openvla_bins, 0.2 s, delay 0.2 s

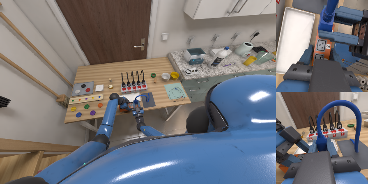R -21 91 868, -21 -82 53, 98 -17 11, 33. L -82 134 902, 44 40 80, 20 82 -53, 61. Camera 870, 0 -54 -84

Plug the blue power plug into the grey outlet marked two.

123 129 127 128 128 128 0 116 131 127 124 111 139 165
